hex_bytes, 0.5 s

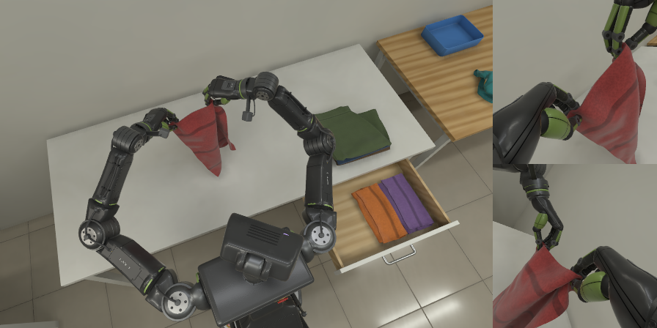R -130 820 616, -38 91 17, -88 -42 22, 0, tips 14 50 120, 23 57 126, 4 57 125, -13 51 121, -28 53 109. L -269 880 564, 33 92 20, -2 22 -98, 0, tips 18 -47 121, 23 -58 125, 5 -54 123, -12 -52 121, -28 -54 109. Base. Camera 2066, -2 90 43, 100 2 0

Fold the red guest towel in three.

67389C87F833697AA7FFF80080080080080080080080080080080080080080080076965C72791D5D87BDFFF800800800800800800800800800800800800800800800800800800
